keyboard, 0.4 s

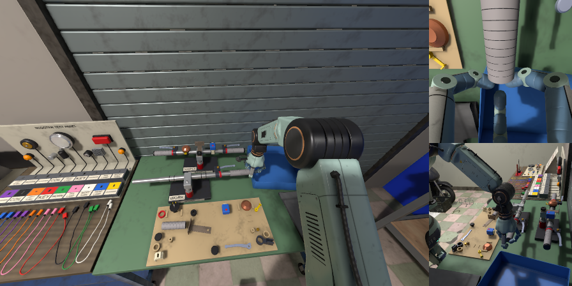R 208 636 505, 0 100 -1, 42 1 91, 17, tips 0 -16 132, 15 5 132, -14 8 132. Base. Camera 740, 0 64 77, 100 0 0

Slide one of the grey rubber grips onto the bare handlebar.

> a8 f1 z6 index 0 3 0
